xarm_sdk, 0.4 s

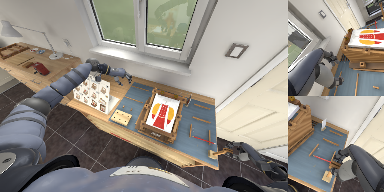R 257 -439 966, 9 33 -94, 96 -27 -1, 12, tips 15 35 124, 23 62 125, 5 62 125, -10 41 58, -22 41 53. L 589 186 1087, 9 -25 -96, -32 91 -26, 40, tips 15 -19 125, 24 -74 126, 6 -75 125, -10 -40 66, -21 -39 59. Base. Head 6 52. Camera 125 8 1558, 61 6 -79, 11 -99 0
right.set_servo_cartesian([256.7, -439.4, 965.9, -179.7, -19.8, 74.2])
right.set_gripper_position(107)
right.move_thumb(15.3, 34.7, 123.5)
right.move_index(23.1, 61.8, 125.1)
right.move_middle(5.4, 61.7, 124.7)
right.move_ring(-9.9, 41.0, 57.7)
right.move_little(-21.7, 40.9, 52.5)
left.set_servo_cartesian([589.0, 186.1, 1086.7, -164.7, 0.4, -160.8])
left.set_gripper_position(358)
left.move_thumb(15.0, -19.1, 124.7)
left.move_index(24.0, -74.3, 125.6)
left.move_middle(6.0, -74.7, 124.8)
left.move_ring(-9.8, -39.9, 66.2)
left.move_little(-21.4, -39.2, 59.5)
base.move(0.0, 0.0, 0.0)
head.move(6.0, 52.1)

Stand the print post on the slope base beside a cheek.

right.set_servo_cartesian([286.6, -422.9, 1019.0, -178.1, -20.6, 74.8])
right.set_gripper_position(0)
right.move_thumb(17.8, 58.3, 114.0)
right.move_index(21.3, 48.3, 120.0)
right.move_middle(5.7, 49.3, 119.2)
right.move_ring(-10.7, 43.0, 55.5)
right.move_little(-21.6, 41.6, 51.1)
left.set_servo_cartesian([589.0, 186.2, 1086.7, -164.7, 0.4, -160.8])
left.set_gripper_position(355)
left.move_thumb(15.6, -19.4, 124.3)
left.move_index(24.0, -74.2, 125.5)
left.move_ring(-9.8, -39.8, 65.7)
left.move_little(-21.2, -39.0, 58.9)
